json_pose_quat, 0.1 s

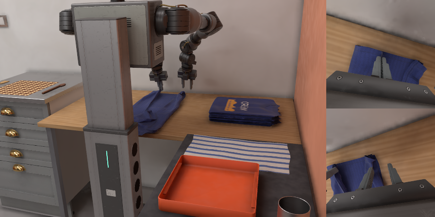R 645 -155 79, 33 9 -94, -3 -99 -11, 40. L 674 32 50, 32 -4 -95, 3 -100 5, 2. Base. Camera -1286 -639 628, 89 30 -33, 31 -95 -4
{"right": {"position": [0.645, -0.155, 0.079], "rotation": [0.051, -0.985, 0.026, -0.164], "gripper": 0.040}, "left": {"position": [0.674, 0.032, 0.050], "rotation": [0.021, 0.986, 0.021, 0.161], "gripper": 0.002}, "base": [0.000, 0.000, 0.000]}

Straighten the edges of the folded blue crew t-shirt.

{"right": {"position": [0.644, -0.155, 0.079]}, "left": {"position": [0.675, 0.027, 0.039], "rotation": [0.016, 0.986, 0.020, 0.163], "gripper": 0.000}}
